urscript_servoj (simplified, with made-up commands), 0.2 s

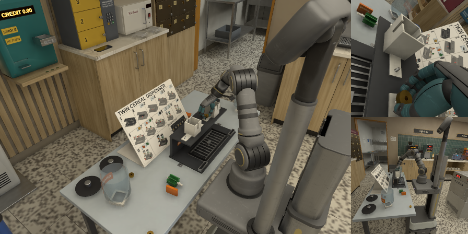R joints 37 26 -18 96 44 77 -125, 382 -239 166, 2 -1 -100, 58 81 0, 18, tips 13 24 104, 21 53 105, 6 54 106. Torso joints 476. Base. Camera -108 693 887, 49 -66 -57, -81 -59 -1
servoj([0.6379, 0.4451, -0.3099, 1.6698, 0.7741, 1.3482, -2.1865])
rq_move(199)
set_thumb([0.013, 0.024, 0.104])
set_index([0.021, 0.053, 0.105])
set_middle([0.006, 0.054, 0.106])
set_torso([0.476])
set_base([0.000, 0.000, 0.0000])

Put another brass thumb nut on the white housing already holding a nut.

servoj([0.6405, 0.4549, -0.3075, 1.6771, 0.7783, 1.3369, -2.1985])
rq_move(247)
set_thumb([0.014, 0.033, 0.102])
set_index([0.020, 0.049, 0.104])
set_middle([0.005, 0.050, 0.104])
